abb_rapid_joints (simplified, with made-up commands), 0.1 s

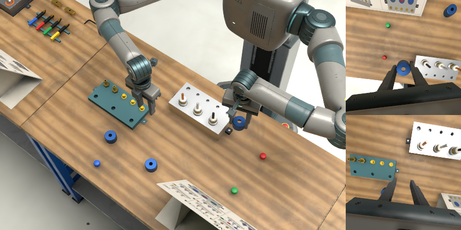R joints 90 33 -85 102 -89 95 -111, 602 -139 162, 0 0 -100, 0 100 0, 48. L joints 96 44 -88 131 -83 93 103, 454 185 182, 0 1 -100, 28 -96 -1, 47. Torso joints 754. Base. Camera 1227 569 1701, -37 -34 -86, -62 78 -4
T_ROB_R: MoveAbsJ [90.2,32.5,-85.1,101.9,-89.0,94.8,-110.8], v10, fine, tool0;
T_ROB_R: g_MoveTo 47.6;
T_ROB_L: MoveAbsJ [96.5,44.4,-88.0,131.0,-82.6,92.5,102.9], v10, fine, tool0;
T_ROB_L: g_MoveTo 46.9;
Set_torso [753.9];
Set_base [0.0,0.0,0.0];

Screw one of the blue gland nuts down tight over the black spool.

T_ROB_R: MoveAbsJ [90.1,32.6,-85.1,102.0,-89.0,94.7,-110.8], v10, fine, tool0;
T_ROB_L: MoveAbsJ [98.2,34.8,-89.0,128.2,-81.5,90.3,137.3], v400, fine, tool0;
T_ROB_L: g_MoveTo 36.9;
Set_torso [754.9];
Set_base [0.1,-0.1,0.0];
